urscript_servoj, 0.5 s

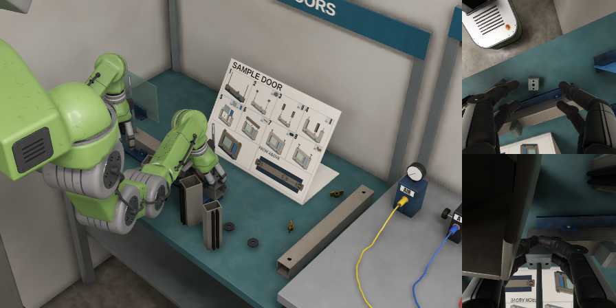R joints -25 20 24 48 146 92 88, 611 17 838, 27 0 -96, 0 100 0, 0, tips 18 -7 143, 18 5 142, -18 26 147, -18 -27 147. L joints 10 0 36 76 59 -146 -65, 503 273 910, 0 0 -100, 40 92 0, 62, tips 18 39 147, 18 -39 146, -18 -39 146, -18 39 146. Torso joints 775. Base. Camera -391 -980 2121, 57 52 -64, 68 -74 1
servoj([-0.4350, 0.3537, 0.4153, 0.8309, 2.5445, 1.6085, 1.5380]) # right
rq_move(255) # right
set_thumb([0.018, -0.007, 0.143]) # right
set_index([0.018, 0.005, 0.142]) # right
set_middle([-0.018, 0.026, 0.147]) # right
set_ring([-0.018, -0.027, 0.147]) # right
servoj([0.1779, 0.0075, 0.6301, 1.3232, 1.0326, -2.5557, -1.1304]) # left
rq_move(129) # left
set_thumb([0.018, 0.039, 0.147]) # left
set_index([0.018, -0.039, 0.146]) # left
set_middle([-0.018, -0.039, 0.146]) # left
set_ring([-0.018, 0.039, 0.146]) # left
set_torso([0.775])
set_base([0.000, 0.000, 0.0000])

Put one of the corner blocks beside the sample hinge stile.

servoj([-0.4347, 0.3566, 0.4153, 0.8281, 2.5440, 1.6120, 1.5355]) # right
rq_move(168) # right
set_thumb([0.018, -0.033, 0.148]) # right
set_index([0.018, 0.034, 0.147]) # right
set_middle([-0.018, 0.035, 0.147]) # right
set_ring([-0.018, -0.035, 0.147]) # right
servoj([0.1850, -0.0048, 0.5491, 1.3881, 0.9598, -2.4213, -1.2310]) # left
set_thumb([0.018, 0.039, 0.146]) # left
set_index([0.018, -0.040, 0.146]) # left
set_middle([-0.018, -0.040, 0.146]) # left
set_ring([-0.018, 0.040, 0.146]) # left
set_base([0.000, 0.000, -0.0001])
